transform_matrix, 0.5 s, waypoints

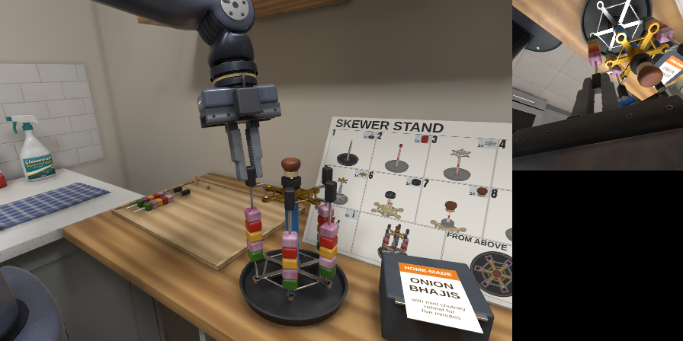R 407 -227 1143, -11 -23 -97, 89 -45 1, 13. Base. Camera 103 -505 1272, 72 63 -30, 64 -76 -5
matrix: 0.436 0.893 -0.108 0.407 0.862 -0.449 -0.233 -0.227 -0.257 0.008 -0.966 1.143; gripper: 0.013
base: 0.000 0.000 0.000

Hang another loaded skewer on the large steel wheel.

matrix: -0.058 0.998 0.019 0.424 0.967 0.060 -0.247 -0.187 -0.248 0.004 -0.969 1.180; gripper: 0.007
